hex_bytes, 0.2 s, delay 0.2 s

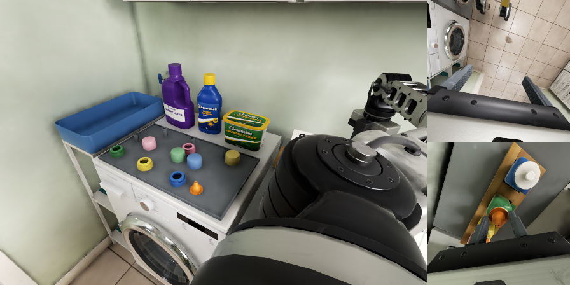R 448 386 512, 0 100 0, 25 0 -97, 44. L -365 63 -60, 0 100 0, -45 0 -89, 110. Base. Head -63 34. Camera 514, 0 56 83, 100 0 0

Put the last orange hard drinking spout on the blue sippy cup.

70B79F6DA8058007C599B800800800800800800000800800800800800
